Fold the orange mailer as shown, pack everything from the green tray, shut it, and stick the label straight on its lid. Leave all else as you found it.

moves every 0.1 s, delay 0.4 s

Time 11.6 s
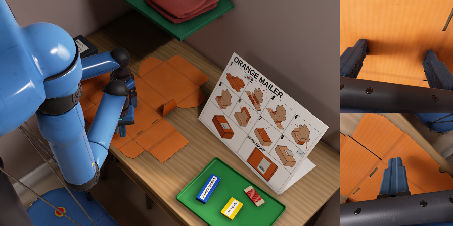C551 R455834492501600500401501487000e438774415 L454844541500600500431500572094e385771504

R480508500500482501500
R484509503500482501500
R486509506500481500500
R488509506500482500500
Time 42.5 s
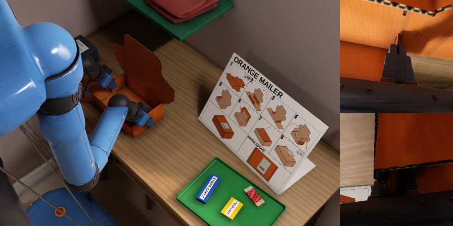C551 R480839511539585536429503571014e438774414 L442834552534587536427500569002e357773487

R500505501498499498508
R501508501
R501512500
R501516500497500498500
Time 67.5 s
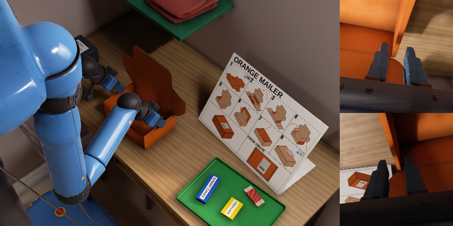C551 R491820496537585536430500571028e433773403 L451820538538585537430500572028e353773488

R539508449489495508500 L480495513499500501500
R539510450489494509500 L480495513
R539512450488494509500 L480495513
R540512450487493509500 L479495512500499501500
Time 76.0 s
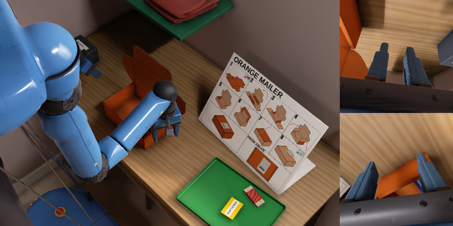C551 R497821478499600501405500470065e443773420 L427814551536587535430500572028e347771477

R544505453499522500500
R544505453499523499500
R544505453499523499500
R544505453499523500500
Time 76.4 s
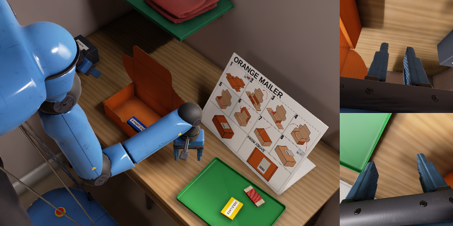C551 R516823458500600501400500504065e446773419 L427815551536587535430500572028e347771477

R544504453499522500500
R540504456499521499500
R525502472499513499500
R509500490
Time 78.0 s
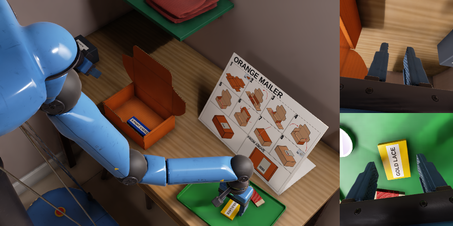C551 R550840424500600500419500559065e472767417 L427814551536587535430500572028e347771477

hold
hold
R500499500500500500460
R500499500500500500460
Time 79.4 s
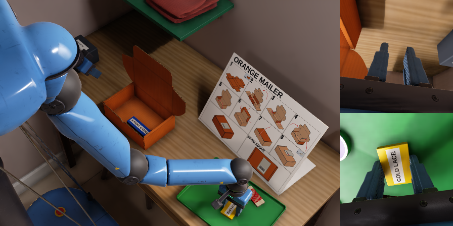C551 R550843424500600500419500559043e472767417 L427815551536587535430500572028e347771477

hold
R494481507500497500500
R486465516500492500500
R473470528500486500500
R462481539500481500500
R458486543500479500500
R458486544500479501500
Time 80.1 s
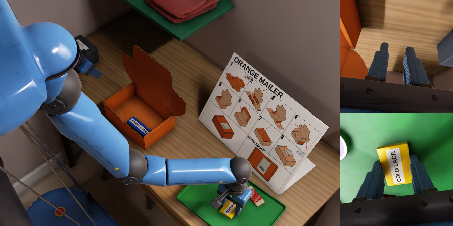C551 R549840425500600500418500558043e470768417 L427815551536587535430500572028e347771477

R458485543500479501500
R458484543500478501500
R458484543501478501500
R457485543501478501500
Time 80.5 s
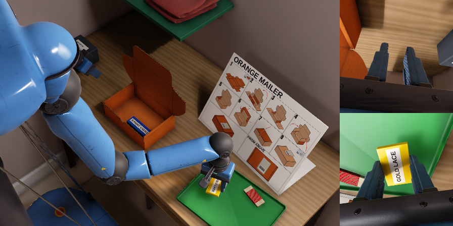C551 R534829440501600499406502535043e457772419 L427815551536587535430500572028e347771477

R457486543500478501500
R457487544500477501500
R457491544501477501500
R457494545501477501500
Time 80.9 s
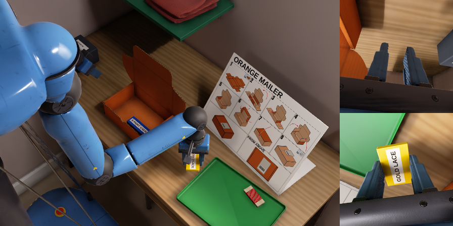C551 R516822459501600499400501503043e447773419 L427815551536587535430500572028e347771477

R457496545501477501500
R457500545500477501500
R458506546500478501500
R461509543501479501500
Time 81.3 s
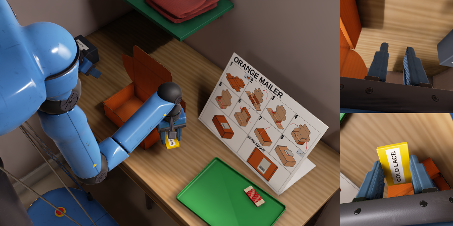C551 R497817477501600500405501469043e443773420 L427815551536587535430500572028e347771477

R476506526501487501500
R492501509
R499500501
hold
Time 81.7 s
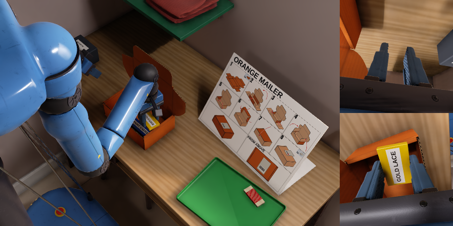C551 R478817497501600499421500439043e444773427 L427814551536587535430500572028e347771477

R500502500
R500514500
R500528500
R500533500
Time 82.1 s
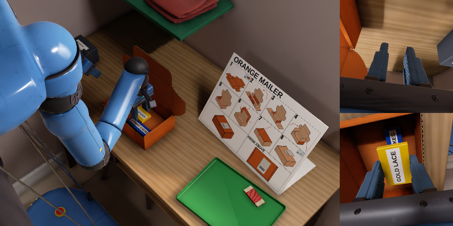C551 R472819504500600500428500430043e444772430 L427815551536587535430500572028e347771477

R500532500
R500526500
R500518500
R500511500
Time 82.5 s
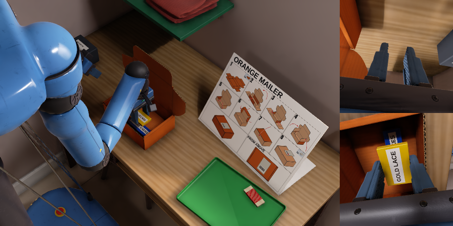C551 R472825504500600500428500430043e443772429 L427815551536587535430500572028e347771477

R500507500
hold
hold
R500500499
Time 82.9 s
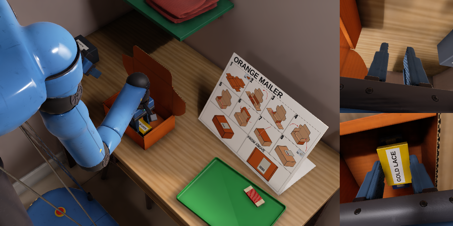C551 R472837504500600500428500430043e443772429 L427814551536587535430500572028e347771477

hold
R500500500500500500510
hold
hold
hold
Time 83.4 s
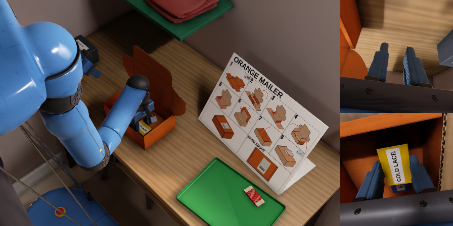C551 R472839503500600500428500430043e443772429 L427815551536587535430500572028e347771477

hold
hold
hold
hold
R500473500500500500537
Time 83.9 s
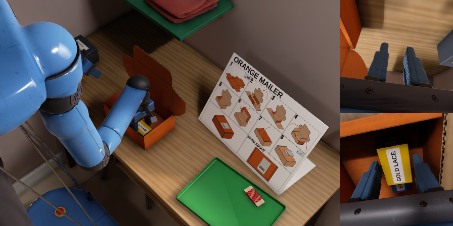C551 R472839504500600500428500430053e443772429 L427815551536587535430500572028e347771477

R502448499
R510450492501505499500
R520466484502512499500
R534484474503519500500
R545498466503524500500
R550504463503527500500
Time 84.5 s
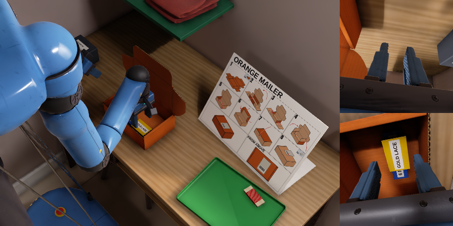C551 R473825503500600501428501431063e443772429 L427815551536587535430500572028e347771477

R550504462504528499500
R550504462504528499500
R550504462504528499500
R551504462504527498500
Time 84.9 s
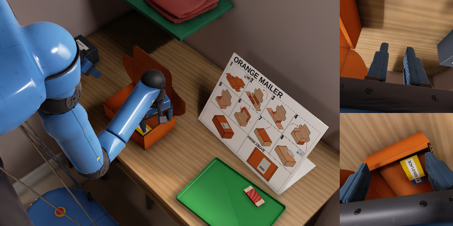C551 R489819491501600505410503456090e444773424 L427815551536587535430500572028e347771477

R551505462503527498500
R551505462503528499500
R551504462504528499500
R551504462504528498500
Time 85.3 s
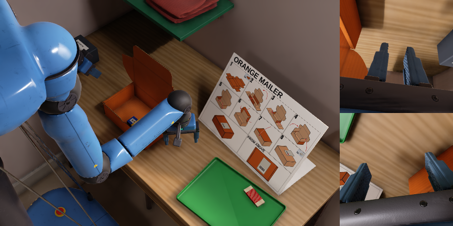C551 R511821475505599511400505497090e445773420 L427814551536587535430500572028e347771477

R551504461504528499500
R551504461504528499500
R552504461503527499500
R551504461503527499500
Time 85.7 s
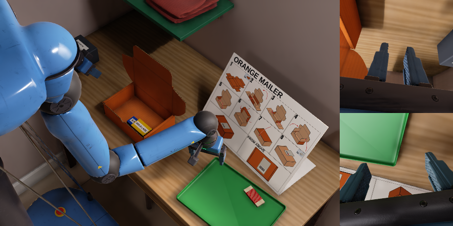C551 R534823459511598514408505538090e453772420 L427815551536587535430500572028e347771477

R547503463503526498500
R529501477502516499500
R510500492501506499500
R501499499
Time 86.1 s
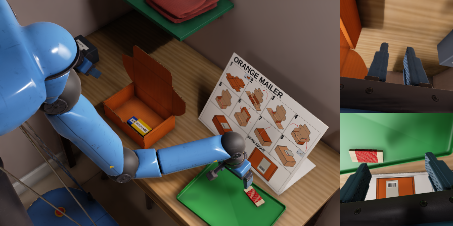C551 R556825442517598514431502573090e466769419 L427814551536587535430500572028e347771477

hold
hold
hold
R505521501500499500500
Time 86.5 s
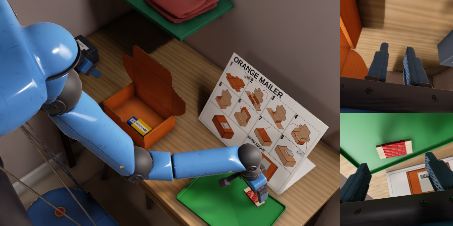C551 R567826434520597513447500585090e475766418 L427815551536587535430500572028e347771477

R508539503
R506535503
R503522502
R501513501
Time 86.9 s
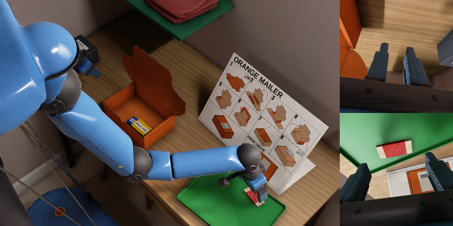C551 R567827434521597513447500585090e475766418 L427814551536587535430500572028e347771477

R500507501
R500503500
R500501500
hold
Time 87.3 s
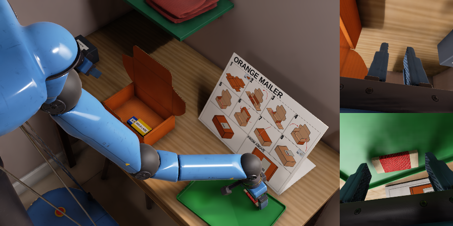C551 R569841435520597513446500584090e480763418 L427815551536587535430500572028e347771477

hold
R500500500500500500460
R500500500500500500460
R500499500500500500460
hold
R499500500500500500460
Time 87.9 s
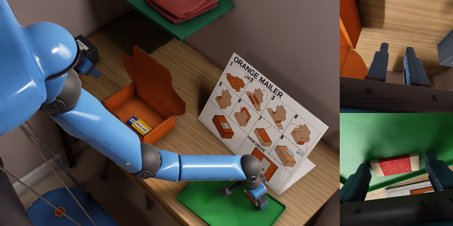C551 R569842435521597513446500584090e481763419 L427815551536587535430500572028e347771477

R499501500500500500490
R500501500500500500490
R500501500500500500490
hold
hold
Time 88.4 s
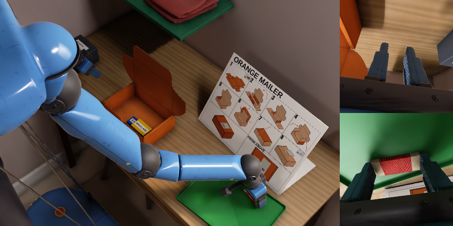C551 R569842435521597513446500584074e481763419 L427815551536587535430500572028e347771477

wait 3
R492481506500499501500
R481463514
R467465525499498500500
R455476535499497500500
R451481540500496500500
R451483541500496501500
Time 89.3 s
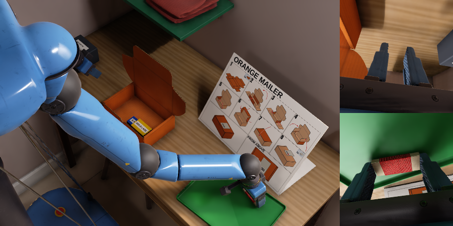C551 R569841435521597513446500584074e479764419 L427815551536587535430500572028e347771477

R451486541500496501500
R451487542501497501500
R452487542501497501500
R452488543501496501500
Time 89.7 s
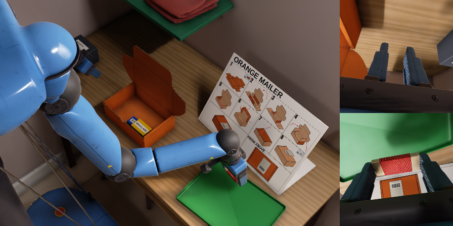C551 R550826450521597513443501582074e462770420 L427815551536587535430500572028e347771477

R451490544501496501500
R451492545501496500500
R451493545501497500500
R451496545501497501500
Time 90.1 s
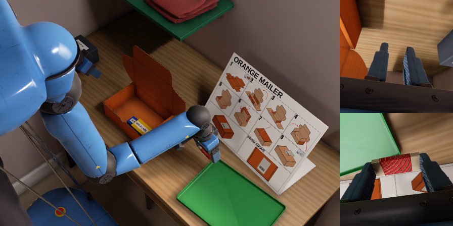C551 R529820468519597513439501579074e449773420 L427815551536587535430500572028e347771477

R452498545501496501500
R452500545501496501500
R452503546501497500500
R456505543501497500500
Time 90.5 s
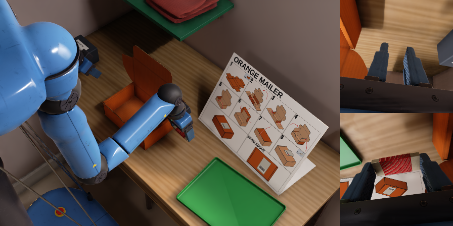C551 R507817486519597515435501576074e443773420 L427815551536587535430500572028e347771477

R472503527
R490500510
hold
R501500500500500500500
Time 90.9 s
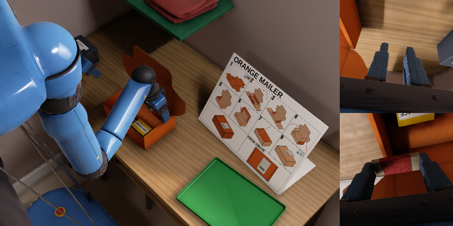C551 R486817506518597516431501573074e443773425 L427814551536587535430500572028e347771477

hold
R500503500
R500518500
R500534500
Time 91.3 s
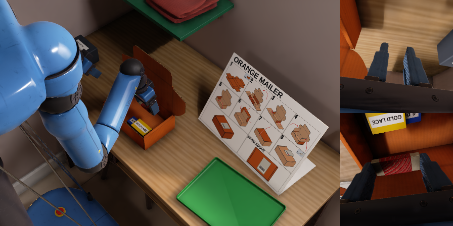C551 R479818513517597517430500571074e442773428 L427815551536587535430500572028e347771477

R500542500
R500541500
R500531500
R500520500
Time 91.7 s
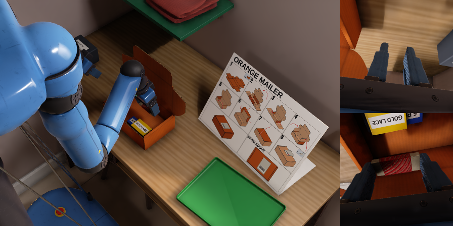C551 R479821513517597517430500571074e442773428 L427815551536587535430500572028e347771477

R499512499
R499506499
R500503500
hold
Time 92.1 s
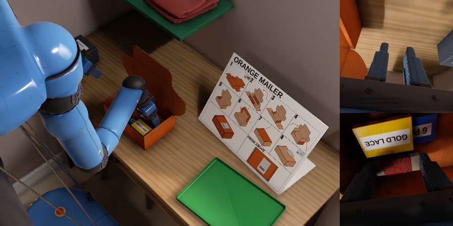C551 R479838513517597517430500571074e442773428 L427815551536587535430500572028e347771477

hold
hold
R500499500500500500510
hold
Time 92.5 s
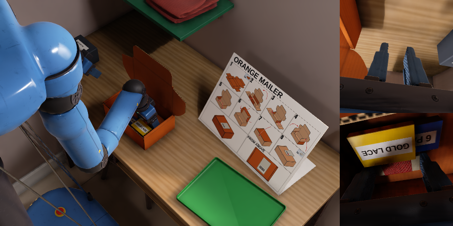C551 R479842513518597517430500571074e443772428 L427815551536587535430500572028e347771477

hold
hold
hold
hold
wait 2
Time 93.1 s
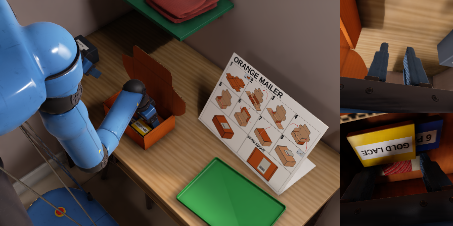C551 R479842513517597517430500571078e443772428 L427815551536587535430500572028e347771477

R500474500500500500483
R500448499
R502442497
R506451491
R517472475498499501500
R529494458497499502500
